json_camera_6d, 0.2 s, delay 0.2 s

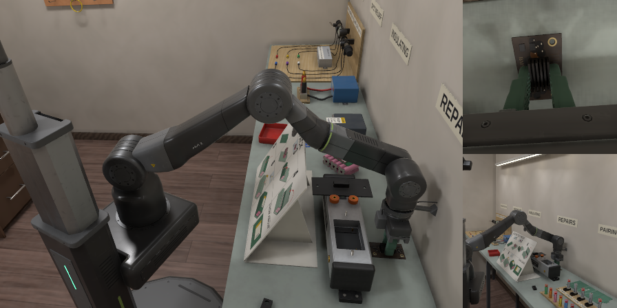R 416 246 969, 6 83 56, -15 56 -82, 21. Base. Camera 787, -6 -83 -56
{"arm": {"position": [0.416, 0.246, 0.969], "rotation": [0.988, 0.032, -0.154, -0.145, 0.559, -0.816], "gripper": 0.021}, "base": [0.000, 0.000, 0.000]}

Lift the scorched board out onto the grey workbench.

{"arm": {"position": [0.416, 0.246, 0.969], "rotation": [0.988, 0.030, -0.154, -0.144, 0.559, -0.816], "gripper": 0.038}, "base": [0.000, 0.000, 0.000]}
